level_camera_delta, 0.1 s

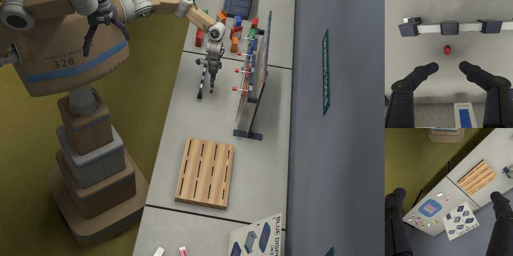R -202 1027 1033, 5 100 -8, 84 0 55, 126, tips 0 -74 146, 0 74 147. L 219 1650 1442, 8 100 -1, 16 0 99, 31, tips 0 24 146, 0 -24 146. Base. Camera 1729, 6 82 57, 100 -7 0

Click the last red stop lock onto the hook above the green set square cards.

R500500500 L500508497502500510501t500500500i500500500 B500500500
